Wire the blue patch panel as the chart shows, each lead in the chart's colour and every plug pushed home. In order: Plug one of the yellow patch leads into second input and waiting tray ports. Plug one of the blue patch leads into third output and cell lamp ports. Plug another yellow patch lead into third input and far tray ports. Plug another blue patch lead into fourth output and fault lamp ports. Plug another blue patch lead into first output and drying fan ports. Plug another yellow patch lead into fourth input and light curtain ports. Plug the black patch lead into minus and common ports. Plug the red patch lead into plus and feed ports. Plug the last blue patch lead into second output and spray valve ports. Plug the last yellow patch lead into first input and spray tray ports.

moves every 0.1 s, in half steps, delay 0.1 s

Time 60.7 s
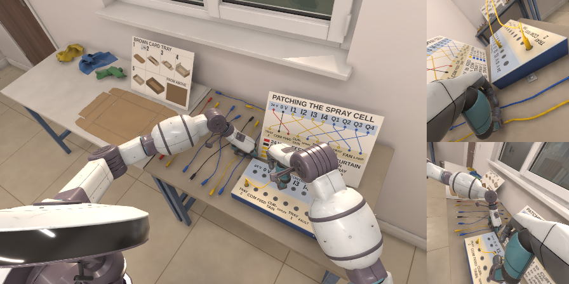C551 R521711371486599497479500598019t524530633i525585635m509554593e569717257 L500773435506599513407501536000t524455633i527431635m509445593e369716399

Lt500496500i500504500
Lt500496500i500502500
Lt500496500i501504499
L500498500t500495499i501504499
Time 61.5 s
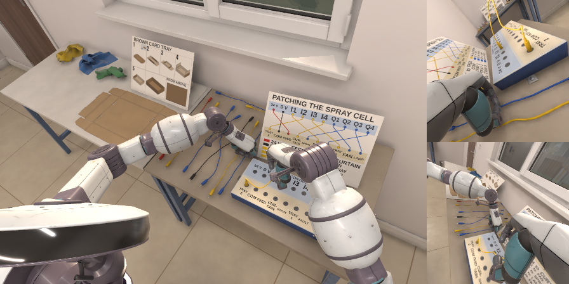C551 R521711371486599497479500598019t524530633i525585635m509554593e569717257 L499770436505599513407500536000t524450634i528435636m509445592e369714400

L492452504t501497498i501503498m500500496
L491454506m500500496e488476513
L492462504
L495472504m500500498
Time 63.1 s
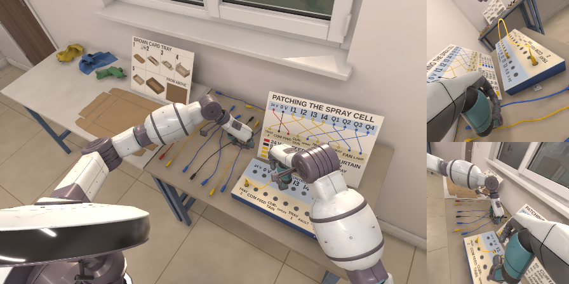C551 R523713371485599497483500598019t524530633i525585635m509554593e569718255 L497754436505599513407501536000t524451634i528435636m509446586e366708404

R538532495499514504500 L509434484
R544538495501518506500 L511422481
R546542494500518507500 L514410478
R545540496500518507500e499506457 L515402476e513458519
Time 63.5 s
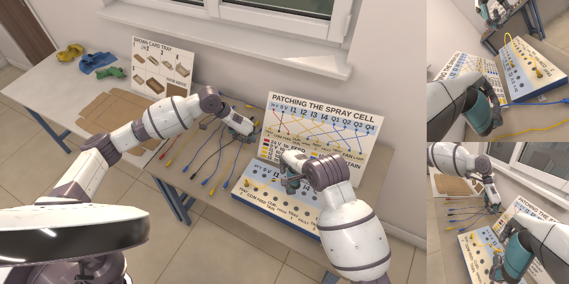C551 R531720370481598499493500600019t524530633i525585635m509554593e569720248 L499740433506599513407501536000t524451634i528435636m509446586e367704405

R540534497501516506500 L515400476
R531528495499512504500 L516400475499498502500t500496498m500500499
R522520496500510503500 L518406466496496502500
R516512499 L520412463494492501500
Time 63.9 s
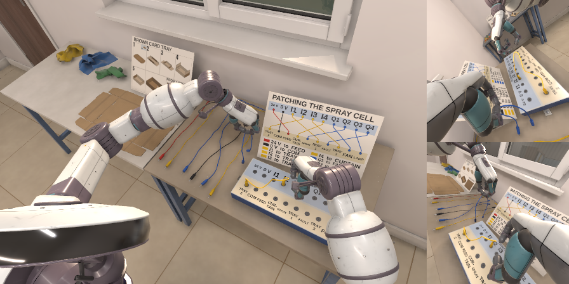C551 R538727369476597500503501600019t524530633i525585635m509554593e568721241 L502718427505599513406500535000t524451634i528435636m509446585e370696409

R507506500500502500500 L523426455490488500500
L525434449488484499500e523474509
L526446440487478501500
L529452432484474501500i500504498
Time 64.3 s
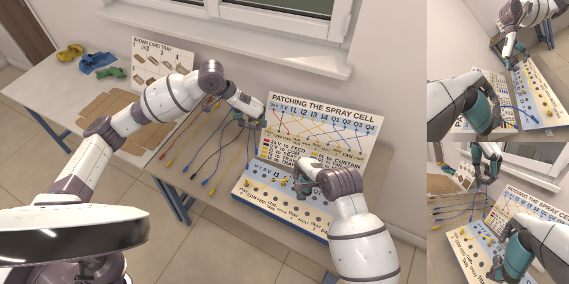C551 R540728369476597501505500600019t524530633i525585635m509554593e568721239 L507703416504600507403502525000t524451634i528435636m509446585e375690412

L533460428482472501500m500500499
L533464425480470500500t501495497m500499497
L533468425480470500500i501505497
L533466425480470500500t501494497m500500497
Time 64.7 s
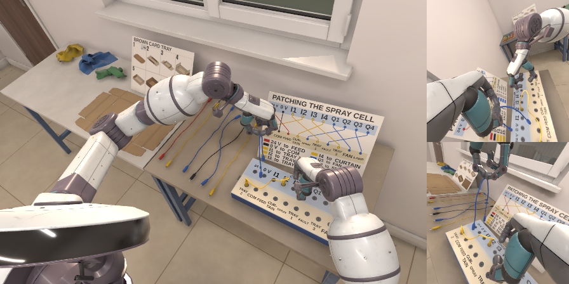C551 R540728369476597501505500600019t524530633i525585635m509554593e568721239 L514694400503600493400503503000t524451634i528435636m509445583e382688412

L529466430481472499500m500500497
L526472437484474498500
L522478449487480501500m500499498e527490500
L517482460489484502500
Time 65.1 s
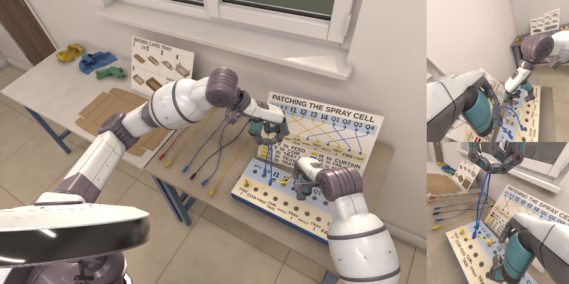C551 R540728369476597501505500600019t524530633i525585635m509554593e568721239 L520687383505598481402501481000t524451634i528435636m509444579e391687412

L511486471493488500500
L507492480496492499500
L504494491t501495497
Lt501496498i501503498m500501502
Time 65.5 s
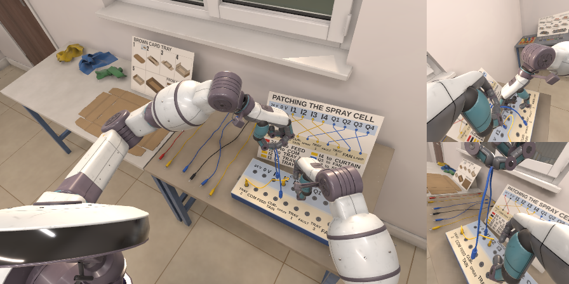C551 R540728369476597501505500600019t524530633i525585635m509554593e568721239 L522685379506597477403500474000t524451634i528435636m509444579e394686412

Lm500501503
Lm500501504
Lt500497498m500501504
hold
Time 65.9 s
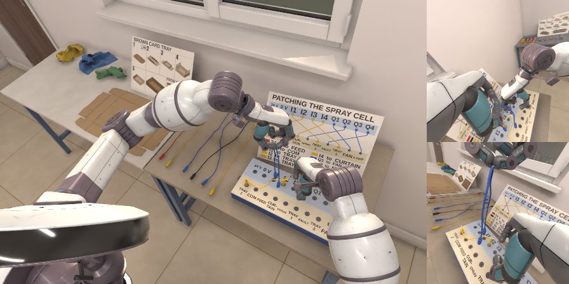C551 R540728369476597501505500600019t524530633i525585635m509554593e568721239 L522685379506597477403500475000t524451634i528435636m509445583e394686412

hold
hold
hold
Lm500500501
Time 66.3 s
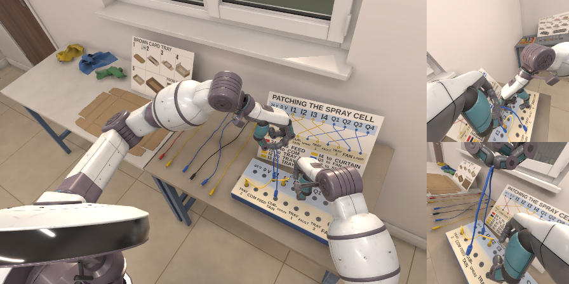C551 R540728369476597501505500600019t524530633i525585635m509554593e568721239 L522685379506597477403500475000t524451634i528435636m509446584e394686412

hold
hold
hold
hold
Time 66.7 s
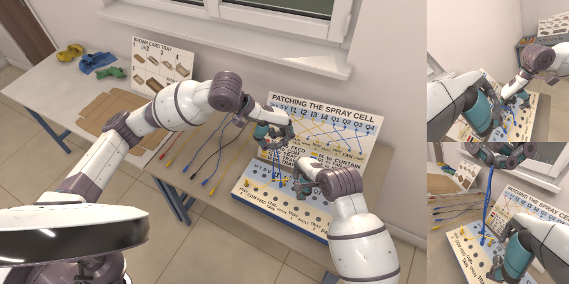C551 R540728369476597501505500600019t524530633i525585635m509554593e568721239 L522685379506597477403500475000t524451634i528435636m509446585e394686412

hold
hold
hold
hold
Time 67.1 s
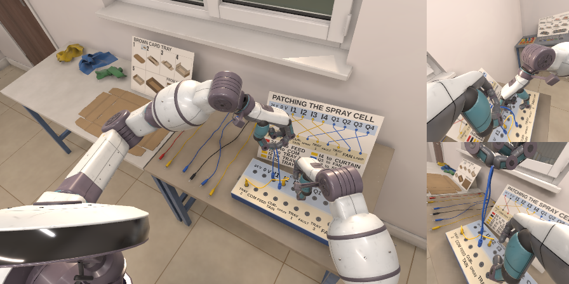C551 R540728369476597501505500600019t524530633i525585635m509554593e568721239 L522685379506597477403500475000t524451634i528435636m509446585e394686412

hold
hold
hold
hold
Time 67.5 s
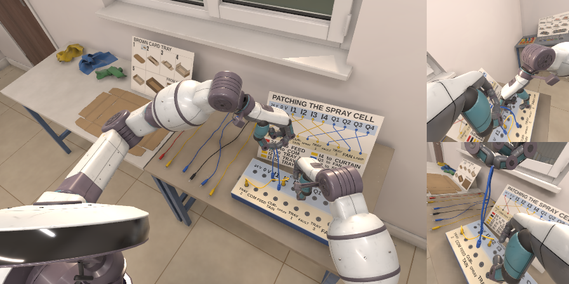C551 R540728369476597501505500600019t524530633i525585635m509554593e568721239 L522685379506597477403500475000t524451634i528435636m509446585e394686412

hold
hold
hold
hold
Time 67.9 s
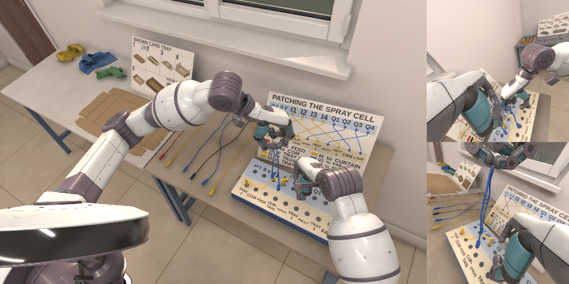C551 R540728369476597501505500600019t524530633i525585635m509554593e568721239 L522685379506597477403500475000t524451634i528435636m509446585e394686412

hold
R494500501
R489500505
R481500506
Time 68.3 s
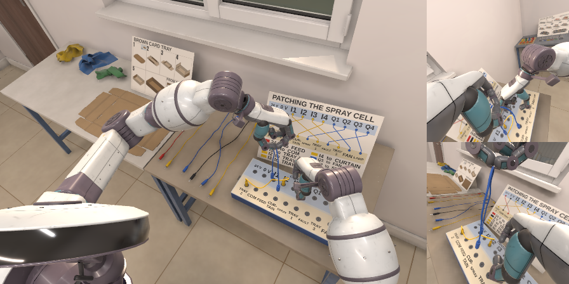C551 R539728370476597501505500600019t524530633i525585635m509554593e568721240 L522685379506597477403500475000t524451634i528435636m509446585e394686412

R474500506
R471500506
R472500504500502503500
R477500501
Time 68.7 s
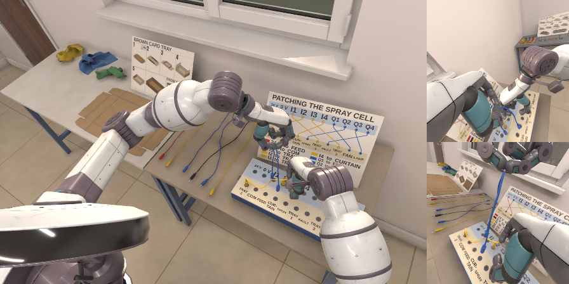C551 R533728371475597501506500600019t524530633i525585635m509554593e566723242 L522685379506597477403500475000t524451634i528435636m509446585e394686412

R486500499500500500500
R494500501
hold
R500500500
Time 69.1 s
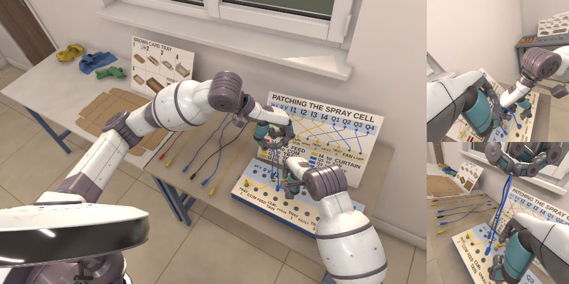C551 R531728371475597501506500600019t524530633i525585635m509554593e566724243 L522685379506597477403500475000t524451634i528435636m509446585e394686412

hold
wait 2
R496500499t500504500i500497501
R488500499500500503500t500505500i500496501
R480500497i500495500
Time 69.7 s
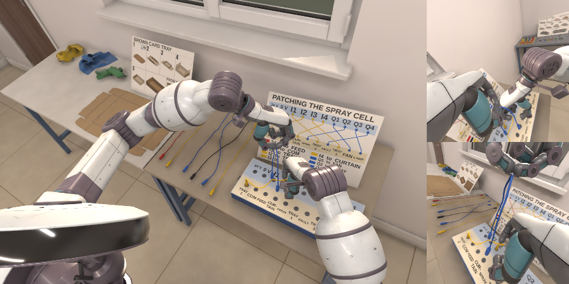C551 R530728371475597501506500600016t524532633i525584635m509554593e566724243 L522685379506597477403500475000t524451634i528435636m509446585e394686412

R474500498i501495500
R476500500t500502500i501495500
R483500500t500502500i501495500
Rt500502500i500495500
